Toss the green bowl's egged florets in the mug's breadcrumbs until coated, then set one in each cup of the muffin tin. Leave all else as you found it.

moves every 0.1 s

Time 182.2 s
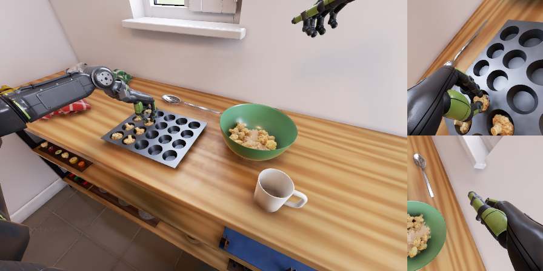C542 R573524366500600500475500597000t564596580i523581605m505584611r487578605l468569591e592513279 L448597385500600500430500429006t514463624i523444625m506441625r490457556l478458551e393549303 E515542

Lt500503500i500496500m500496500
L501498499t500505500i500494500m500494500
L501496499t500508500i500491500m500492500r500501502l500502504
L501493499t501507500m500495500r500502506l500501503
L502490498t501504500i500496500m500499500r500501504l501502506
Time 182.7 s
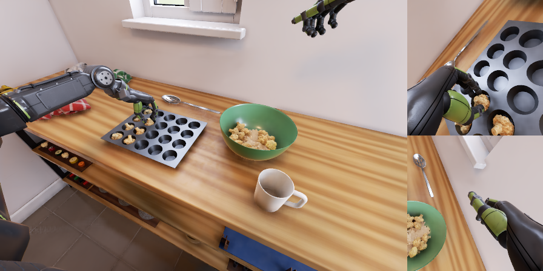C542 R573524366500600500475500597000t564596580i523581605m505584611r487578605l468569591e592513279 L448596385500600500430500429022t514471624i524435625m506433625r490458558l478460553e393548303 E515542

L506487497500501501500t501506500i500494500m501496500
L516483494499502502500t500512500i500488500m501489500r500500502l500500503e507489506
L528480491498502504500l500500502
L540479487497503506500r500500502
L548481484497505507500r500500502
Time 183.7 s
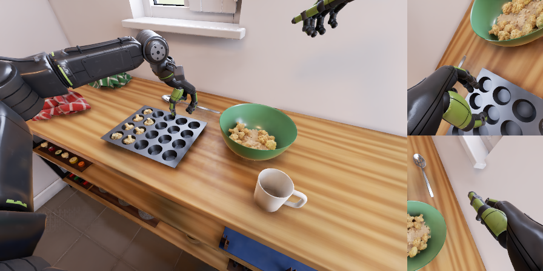C542 R573524366500600500475500597000t564596580i523581605m505584611r487578605l468569591e592513279 L487578372480598493423480439047t515484624i524422625m507422625r490459565l479461559e416533317 E515542

L552483482497505508500e549481514
L551485483497505507500e551481510
L551489483497505507500
L550497483497505507500
L548504484497505507500
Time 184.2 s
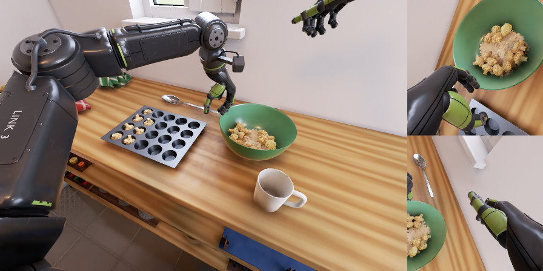C542 R573524366500600500475500597000t564596580i523581605m505584611r487578605l468569591e591513279 L514572363465593490422465449047t515484624i524422625m507422625r490460566l479461559e444525323 E515542

L544516485497504507500
L539525486497504507500e548510500
L531530488498504506500e540513499
L522530490499504505500e529515499
L511523493e517513501
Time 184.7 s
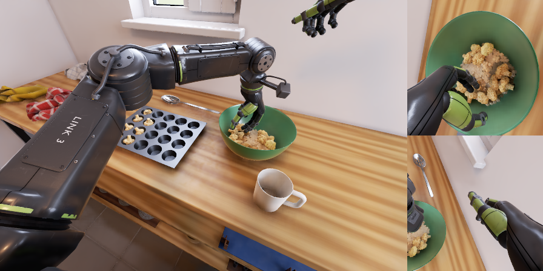C542 R573524366500600500475500597000t564596580i523581605m505584611r487578605l468569591e591513278 L533586356452587488424452457047t515484624i524422625m507422625r490460566l479461559e467531323 E515542

L502514496499501501500e505509501
L498506498e501503500
Le500501500
L499498499
hold
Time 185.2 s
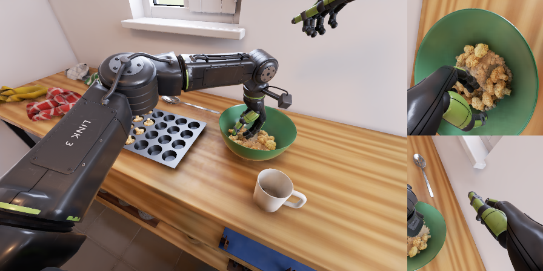C542 R573524366500600500475500597000t564596580i523581605m505584611r487578605l468569591e592513278 L534590355451586488424451458047t515484624i524422625m507422625r490460566l479461559e469533323 E515542

hold
L499499499
L498499499
L497500499
hold
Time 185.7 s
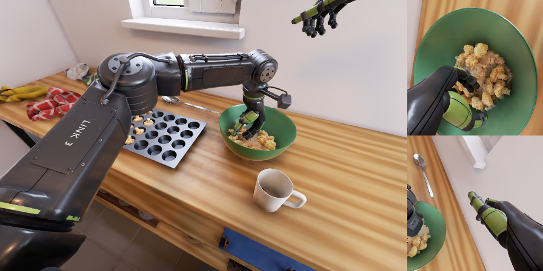C542 R573525366500600500475500597000t564596580i523581605m505584611r487578605l468569591e592513278 L534590355451587488424451458047t515484624i524422625m507422625r490460566l479461559e468533323 E515542

hold
hold
hold
hold
L498507497
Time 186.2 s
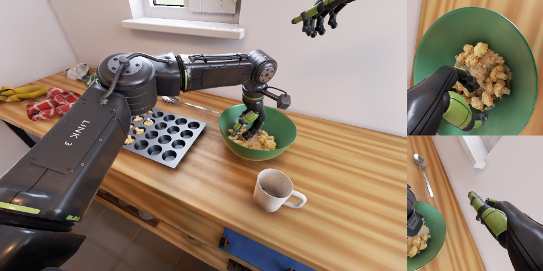C542 R573525366500600500475500597000t564596580i523581605m505584611r487578605l468569591e592513278 L534590355451587488424451458047t515484624i524422625m507422625r490460566l479461559e468533323 E515542

L496515495
L493518495
L491516496t500495500i500505500m500504500
L492511497
L495505498
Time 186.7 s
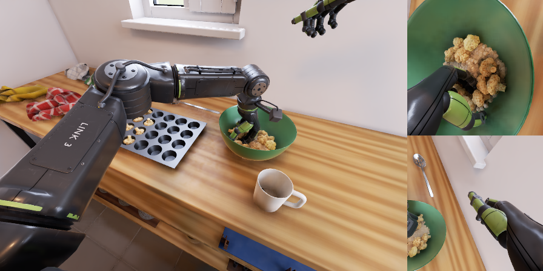C542 R573525366500600500475500597000t564596580i523581605m505584611r487578605l468569591e592513278 L531599353451587488424451458041t515481624i524426625m507425625r490460566l479461559e464536325 E515542

L497503498t500497500i500504500m500504500
Lt500497501i500504501m500504501
Lm500504501
Lt500498500i500504500m500504500
Lt500501500i500502500m500505500
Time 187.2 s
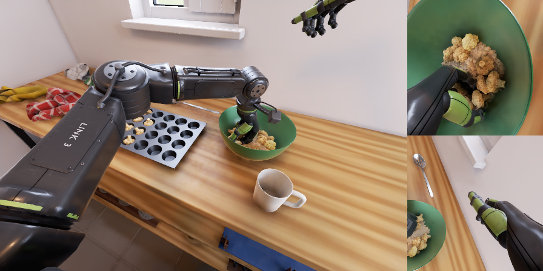C542 R573525366500600500475500597000t564596580i523581605m505584611r487578605l468569591e591513279 L531599353451587488424451458031t515476624i524430626m507430625r490460566l479461559e464537325 E515542

Lm500505500
Lm500505500
L498499499m500505500
L498497499m500505500
L498493499m500503500
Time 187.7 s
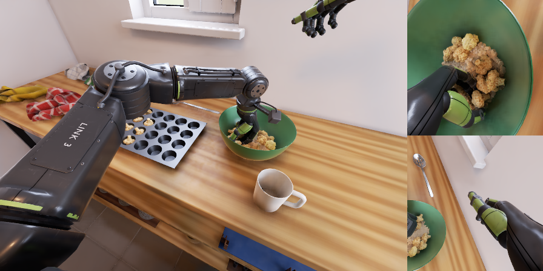C542 R573525366500600500475500597000t564596580i523581605m505584611r487578605l468569591e591513278 L531599353451586488424451458028t515476624i524430626m507436626r490460566l479461559e464537325 E515542

L498487499t500496499i500505499m499502499
L499481499t501490498i500507498m499503498r500500497l500500498e501490497
L499476500t501491499i500506499e501487496
L500477499t501491499l501500497
L500485499i499505499r500500497
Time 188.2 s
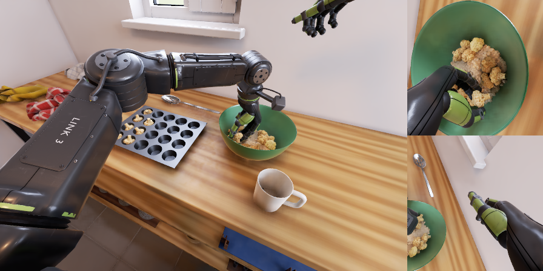C542 R573524366500600500475500597000t564596580i523581605m505584611r487578605l468569591e591513279 L530589353451587488424451458024t515474624i525432626m506440624r490460563l479461557e464531324 E515542

Li499507498m500502499l501499498
Lr500500497l500500498
Lt501492498r500500497l500500498
Ll500500498
Lt501491498r500499497l500499498
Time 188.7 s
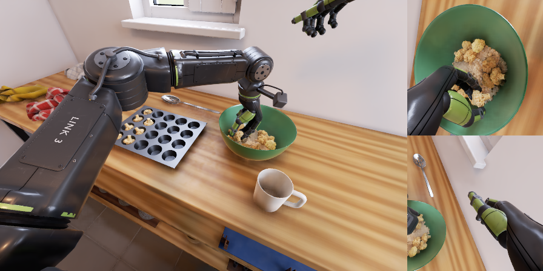C542 R573524366500600500475500597000t564596580i523581605m505584611r487578605l468569591e591513278 L530588353451587488424451458023t515474624i525432625m506440624r490460559l479460554e464531324 E515542

Li498507499m500502500l500499498
Ll500499498
Lr500499499
Lt501491498i499508498l500499499
Lt501490498m500502499r500499499
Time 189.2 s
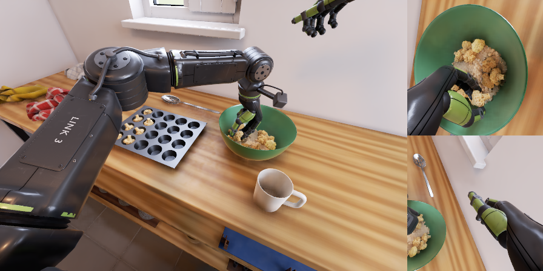C542 R573524366500600500475500597000t564596580i523581605m505584611r487578605l468569591e591513278 L530588353451587488424451458023t515474624i524432626m506440625r490459557l478459551e464531324 E515542

Lr500499499
L498497500501500499500
L497493500
L494486502501499498500r499499499
L490474505501498496500t501489497m500503499
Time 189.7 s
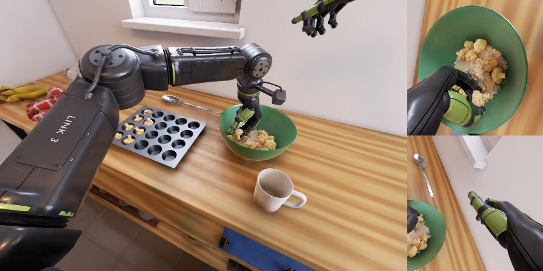C542 R573524366500600500475500597000t564596580i523581605m505584611r487578605l468569591e591513278 L529585353453587489423453457022t515474624i524433626m506440624r490458556l478458551e462529324 E515542

L484466508502497495500
L476465512503497494500
L469470516503496493500e468489497
L462480520502496493500e463494497
L458492523502496493500
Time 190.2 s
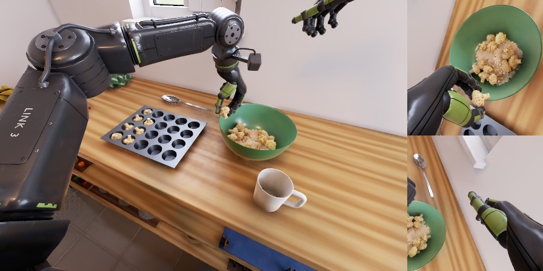C542 R573524366500600500475500597000t564596580i523581605m505584611r487578605l468569591e591513279 L516570361464593490421464450022t515473624i524432626m506441624r489457556l478458551e446524322 E515542

L455501525503496493500
L454506526503496493500
L454509526503496493500
L454512526503496493500e466514494
L454513526503496493500
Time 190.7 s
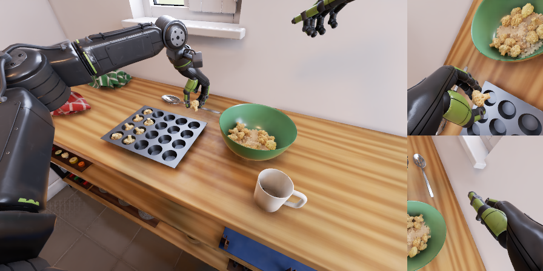C542 R573524366500600500475500597000t564596580i523581605m505584611r487578605l468569591e592513278 L492574376478597493421478442022t515473624i524432626m506441624r489457556l478458551e424531320 E515542

L453513526503496493500
L454513525503496493500
L454513526504496493500
L455512526504496493500e483516494
L457513524503496493500e488514496
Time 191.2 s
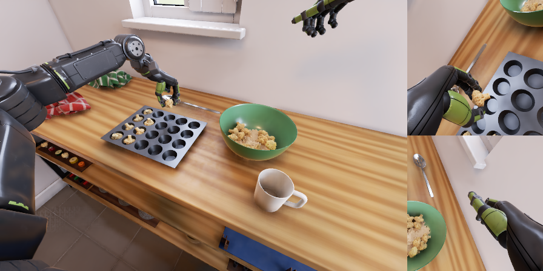C542 R573524366500600500475500597000t564596580i523581605m505584611r487578605l468569591e592513278 L467582392493600498424493436022t515473624i524432626m506441624r489457556l478458551e410541316 E515542

L463514520503496494500e491514497
L472515516502497496500e496512498
L484512509501498498500
L493508503501499499500
L498503500t500490498
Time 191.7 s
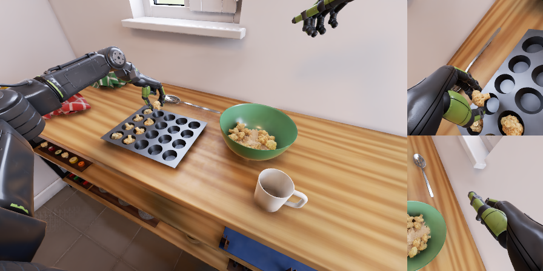C542 R573524366500600500475500597000t564596580i523581605m505584611r487578605l468569591e592513278 L454589400500600500427500432022t515473624i524432626m506441624r489457556l478458551e408546315 E515542

hold
hold
hold
hold
hold
L503498498
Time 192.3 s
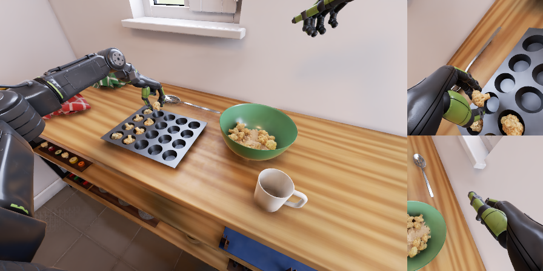C542 R573524366500600500475500597000t564596580i523581605m505584611r487578605l468569591e592513278 L453590400500600500427500432022t514474624i524433626m506441624r489457556l478458551e407546315 E515542

hold
hold
hold
L500506498
L500513497
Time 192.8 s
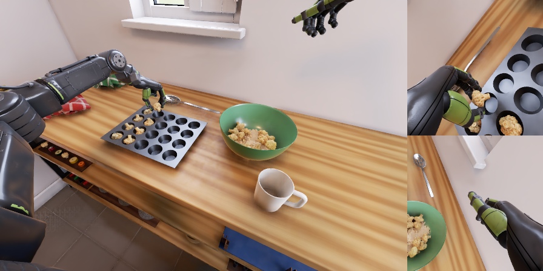C542 R573524366500600500475500597000t564596580i523581605m505584611r487578605l468569591e592513279 L454591400500600501427500432022t514474624i524433626m506441624r489457556l478458551e407547315 E515542

L500515498
L501511499t501492498i499506498m500502499
L501507499t500497500i500502500m500501500
L501502498500501500500t500501500i500499500m500499500
L501499498t500503500i500497500m500497500
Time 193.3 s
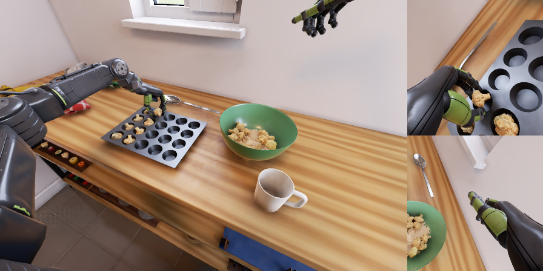C542 R573524366500600500475500597000t564596580i523581605m505584611r487578605l468569591e592513278 L454597400500600500426500432025t514475624i525431626m506440625r489457556l478458551e407550315 E515542

L501497499t500505500i500495500m500494500
L501495499t500506500i499495500m500488501r500502504l501502502
L501493499t501503500i499498500r500501503l501503503
L502490498t501500500m500494500r501502507l501502506
L505487497t501493500i500507499m501504500r500501508l501501507
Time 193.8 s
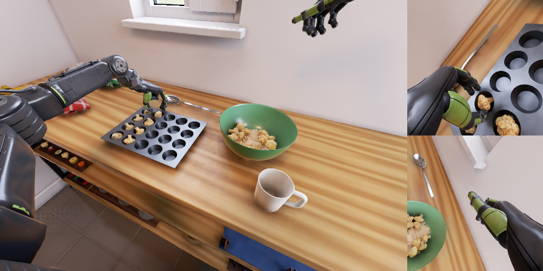C542 R573524366500600500475500597000t564596580i523581605m505584611r487578605l468569591e592513278 L454594399500600500426500432037t515479624i524427626m506428625r490459561l479461555e407549315 E515542

L514483492499502500500r500501507
L525481487497504500500i500506500l500500503
L535480483497506501500i500501500m500501500r500500501e510487504
L543481479497508501500t500494499i499503500m499503499r500500498l500500499e513487506
L546482477497508501500t500499500i500501500m500502500r500500499l501500500e516489508
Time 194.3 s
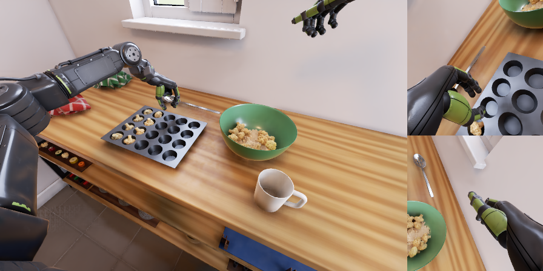C542 R573524366500600500475500597000t564596580i523581605m505584611r487578605l468569591e592513278 L471584391499600496420497441022t515471624i524434625m506435625r490460565l478461559e411544317 E515542

L547484476496508501500t500495499i500504499m500503499r500500499l501500499e519491509
L546484476496508501500t499502500i500499500m500499500r500500501l500500501e522491510
L547483477496508501500i500499500e525489509
L547483477496508501500e527490509
L547483476496508500500e529490509
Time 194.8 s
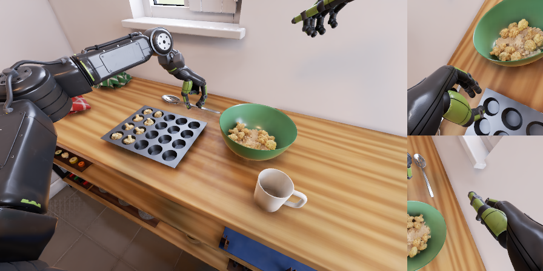C542 R573524366500600500475500597000t564596580i523581605m505584611r487578605l468569591e592513278 L497576378495599489411491454023t515472624i524434625m506434625r490460566l478461560e423538321 E515542

L547485477497508500500e530492508
L546488477497508501500e534492508
L546493477497508501500
L546499477496507501500
L545506477496507500500
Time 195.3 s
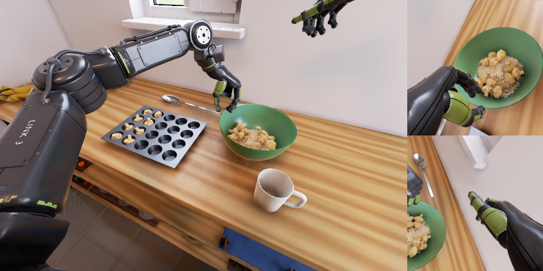C542 R573524366500600500475500597000t564596580i523581605m505584611r487578605l468569591e592513278 L522573365491598483406486469023t515472624i524434625m506434625r490460566l478461560e440534325 E515542

L545512477497508500500e536505504
L544517478497508501500e538507502
L543519478497508501500e540510501
L536521480497507500500e533513500
L528520483498505500500e525513499
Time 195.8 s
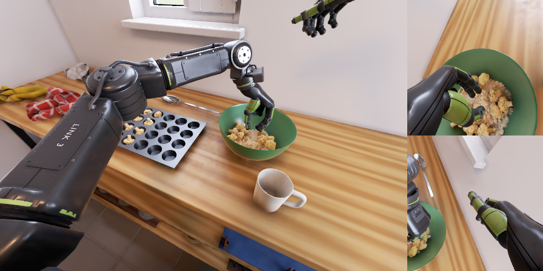C542 R573524366500600500475500597000t564596580i523581605m505584611r487578605l468569591e591513278 L544583354487597478403483484023t515472624i524434625m506434625r490460566l478461560e460539326 E515542

L516515489499503500500e515510499
L507510493e507506500
L501505496
hold
hold
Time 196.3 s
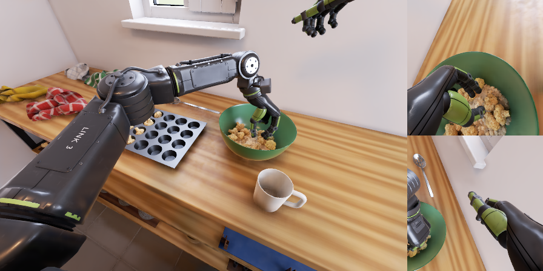C542 R573524366500600500475500597000t564596580i523581605m505584611r487578605l468569591e591513278 L548587351487597478402483486023t515472624i524434625m506434625r490460566l478461560e464541326 E515542

hold
hold
hold
L498499500
L497499500
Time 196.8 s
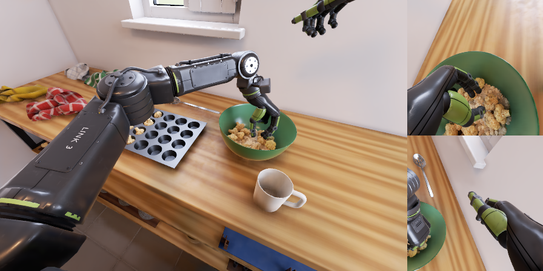C542 R573524366500600500475500597000t564596580i523581605m505584611r487578605l468569591e591513278 L548587351487597478402483485023t515472624i524434625m506434625r490460566l478461560e464541326 E515542

hold
L498499499
hold
hold
hold
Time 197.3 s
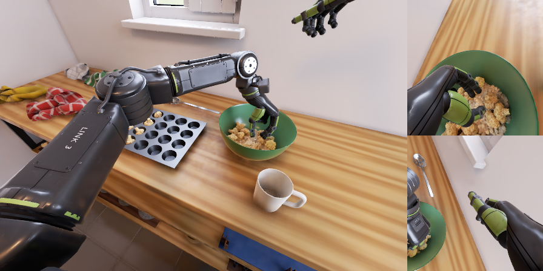C542 R573524366500600500475500597000t564596580i523581605m505584611r487578605l468569591e591513278 L547587352487597478402483485023t515472624i524434625m506434625r490460566l478461560e463541326 E515542

hold
L502507494500501500500
L503516490
L501519491
L498517494t500496500i500504500m500504500
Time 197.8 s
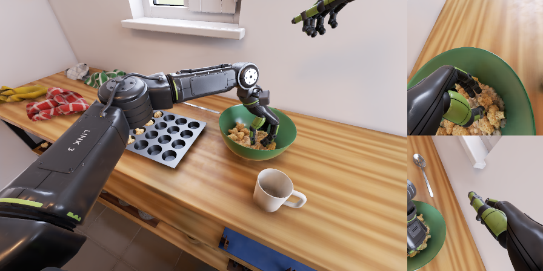C542 R573524366500600500475500597000t564596580i523581605m505584611r487578605l468569591e591513278 L548594349486597478402483486023t515472624i524434625m506434625r490460566l478461560e462544327 E515542

L497512496
L497506497499500500500i500505500m500504500
L498502498t500497500i500505500m500504500
L499501499t500497500i500505500m500504500
Lt500502500i499500500m500504500
